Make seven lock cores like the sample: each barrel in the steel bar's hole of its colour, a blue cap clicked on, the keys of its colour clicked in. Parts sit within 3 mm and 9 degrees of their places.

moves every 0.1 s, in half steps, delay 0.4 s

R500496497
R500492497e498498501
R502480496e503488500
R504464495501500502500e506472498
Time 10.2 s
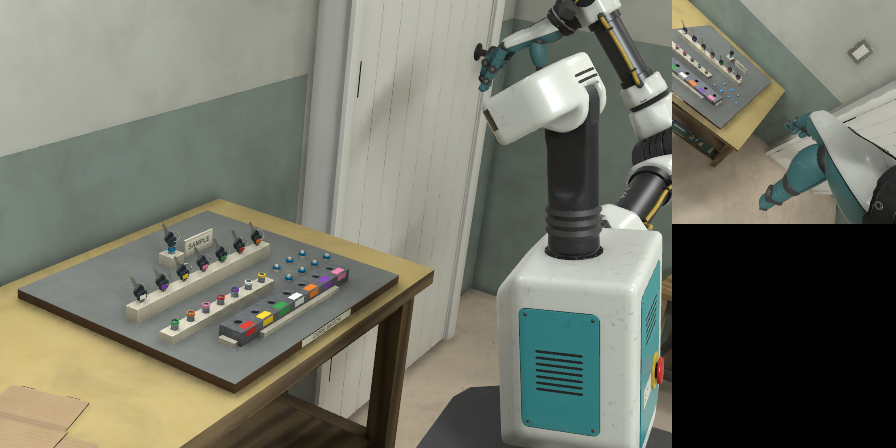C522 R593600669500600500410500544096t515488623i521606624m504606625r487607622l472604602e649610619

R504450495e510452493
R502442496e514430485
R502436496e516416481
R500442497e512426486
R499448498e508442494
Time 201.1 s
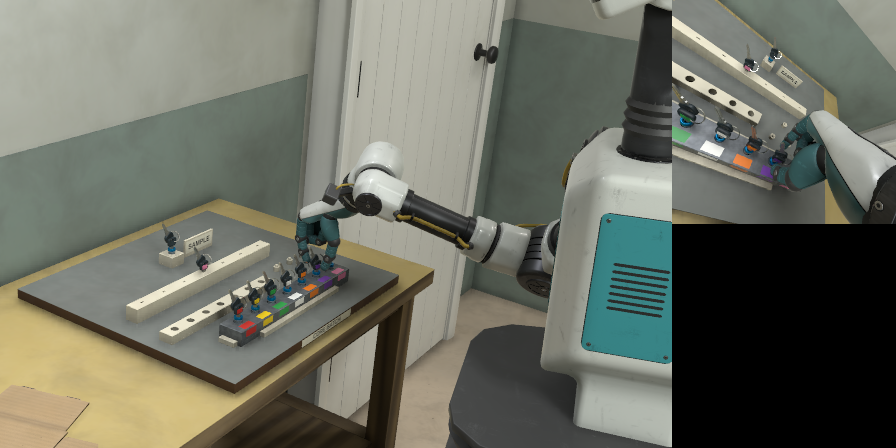C522 R509673633500600500422500563013t515527624i515567626m506543570r490540563l478540557e602648592

R494450485m500500502r500501501
R481468467500502500500r500501501l500499501
R470484453m500501502
R471500454500502500500
R481510467
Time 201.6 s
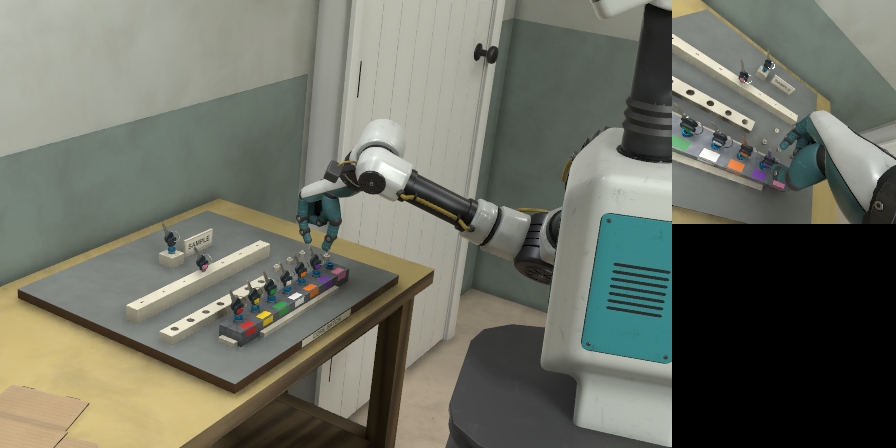C522 R508661632500600500422500563013t515527624i515567626m507542572r490540565l479540559e600644596

R491526482
R498540494
R502546499
R500544497
R500532497
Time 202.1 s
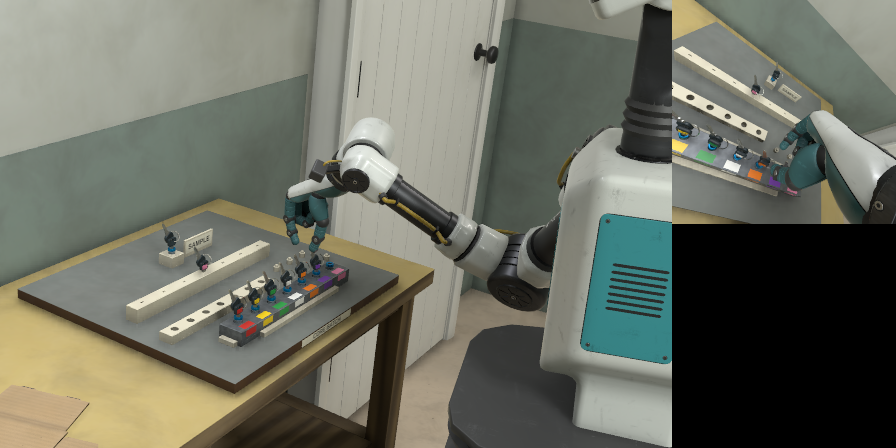C522 R503663624500600500423500564013t515527624i515567626m507543574r490540566l479539559e590653586

R500520497
R500506497
hold
hold
Rt500505500i500494500
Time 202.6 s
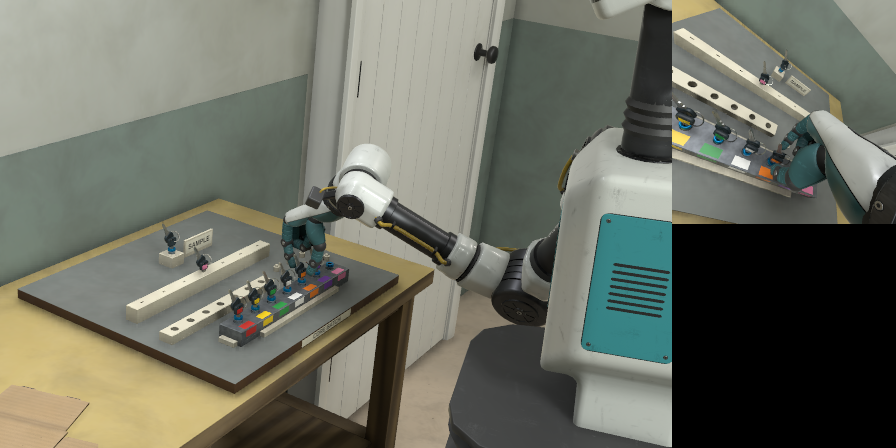C522 R503674624500600500423500564013t515527624i515567626m507543574r490540566l479539559e592656583

hold
Rt500505500i501493500
Rt500505500i501493500
Rt500505500i501493500
Rt500505500i501493500
Rt500502499i500496498
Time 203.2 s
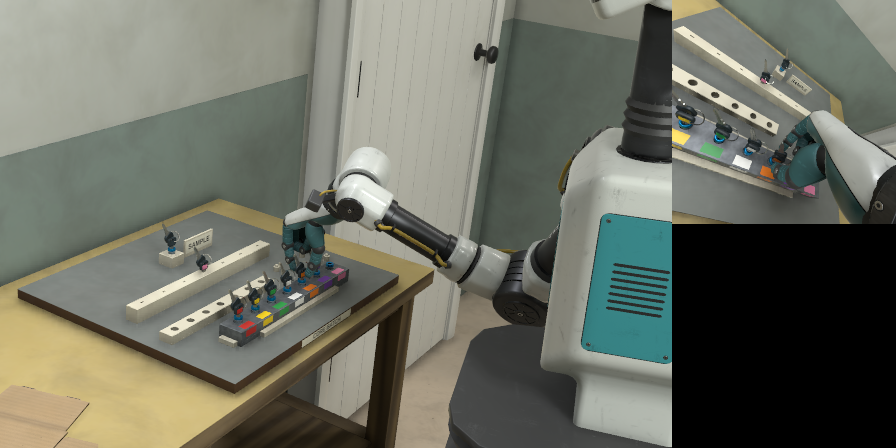C522 R503674624500600500423500564006t515532624i515561626m507543574r490540566l479539559e592657582

Rt500506498i501492497m500500499r500500499l500501499
Rt501510496i502490496m500500497r500500497l501500497
Rt501510497l501500497
Rm500500497r500500497l501501497
R500496497500488500500m500500497r500500497l501500497
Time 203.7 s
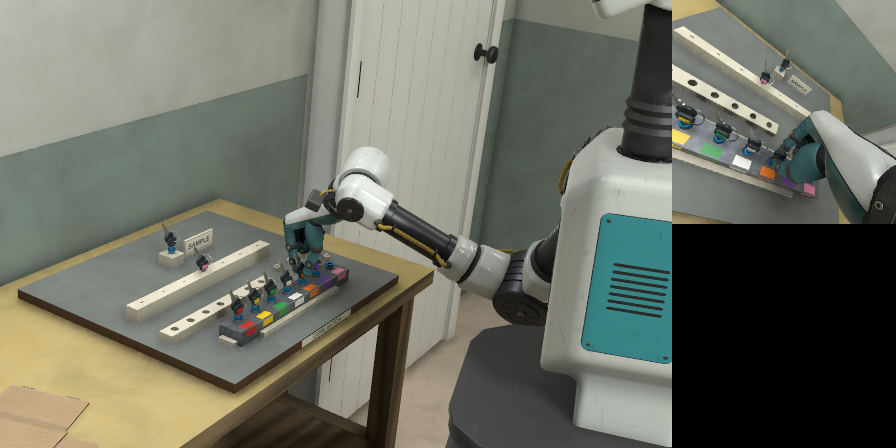C522 R503674624500600500423500564001t515534625i516556626m507543574r490540566l479539559e592657582

R500496497500478500500m500500497l500500498
R500496497500482500500m500500497r500500497l500500498
hold
Rm500500497r499501497l500501498
hold
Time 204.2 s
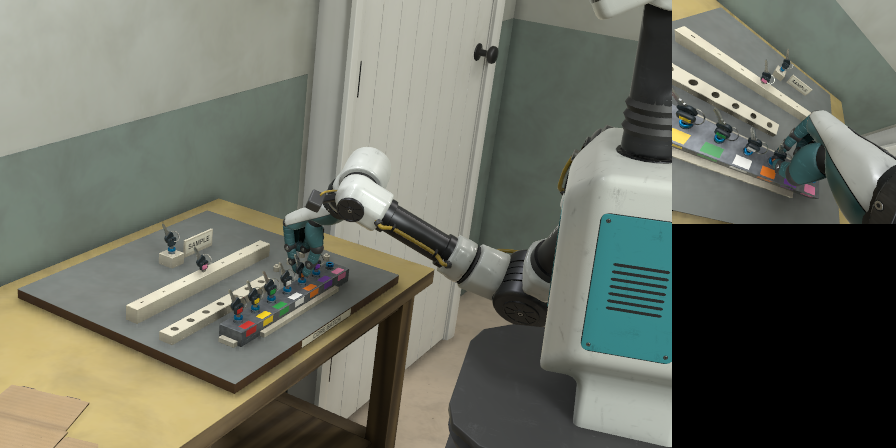C522 R503674624500600500418500558000t515535624i517555626m507543569r491540561l479539555e593655584

Rt502509497m500500497
Rm500501498r500501499l500501499
Rt501505499i501495499m500500499
Rt500501500i500499500m500500501r500500501l500500501
Rt500498500i500502500r500499501l500499501
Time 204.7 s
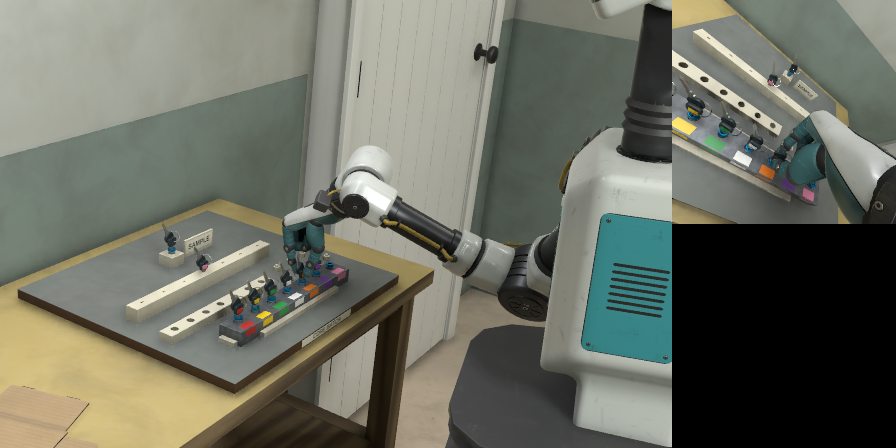C522 R503674624500600500417500555000t515535624i517555626m507544565r490541557l479540552e594655585

Rt500496500i500504500
Rt500491500i499511499m500500502r500500501l500500501
Rt500493500m500501504r500500502l501499504
Rt500497500i499506500m500500504r500501504l500500503
Ri499501500m500500504r500500504l500500503
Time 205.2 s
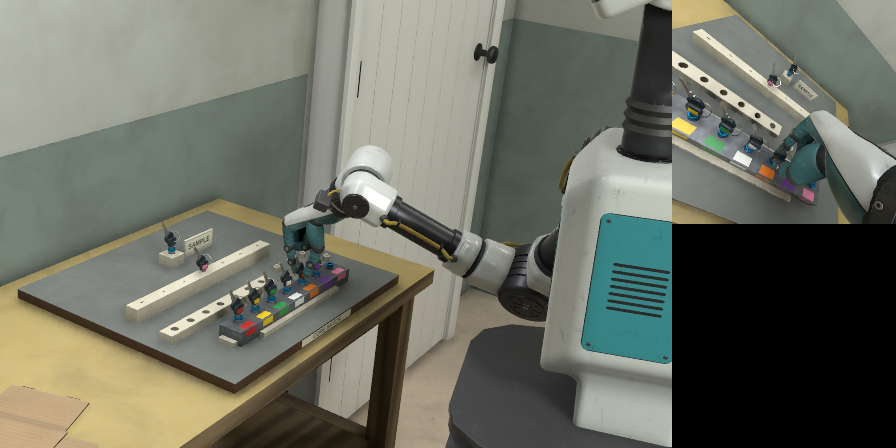C522 R503674624500600500417500555004t515532624i517558626m507544565r490541558l478540553e594655585

R502492499t500501500r500500504l500500503
R502482499m500500502r500500502l500500502
R500466497m499500502r500500502
R500448497m499500502r500500502l501500501
R496440498m500500502
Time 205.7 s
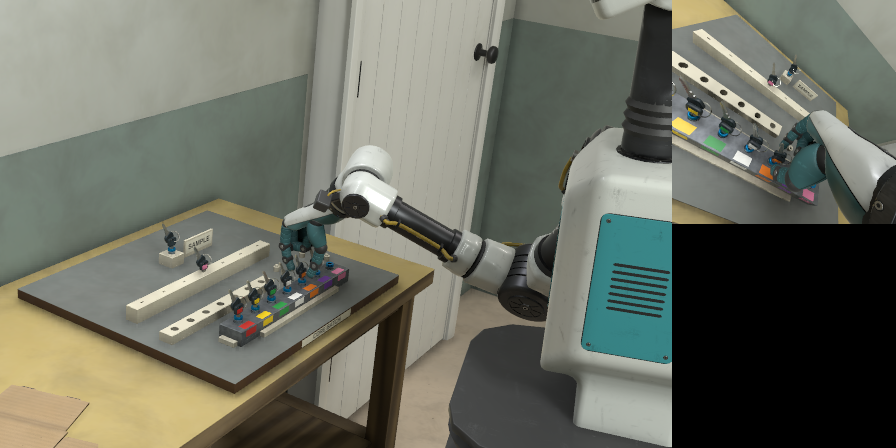C522 R503674624500600500417500555014t515527624i515567626m507544570r490541563l478540557e594655585

R487446500m500500502r500499501
R465462503l500499501
R433480507
R404492508500498500500
R390498509
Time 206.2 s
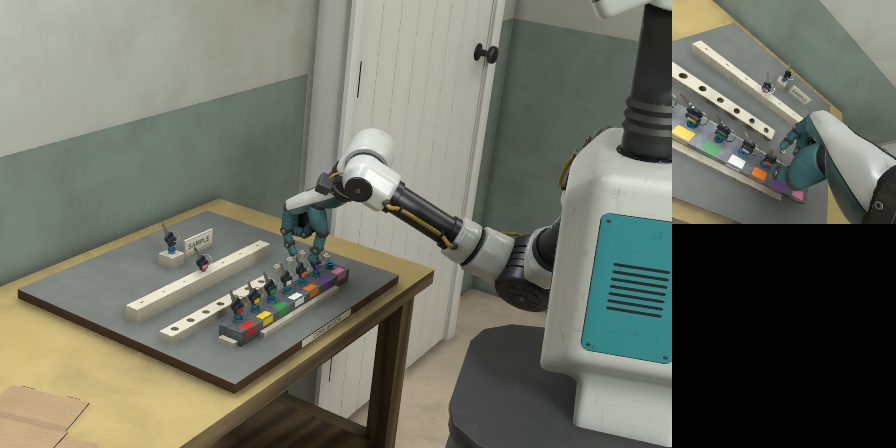C522 R503664624500600500417500555013t515527624i515566625m506544573r490541566l479540559e591651588

R387498512
R387496512
R396498510503498500500
R413506507
R442520506
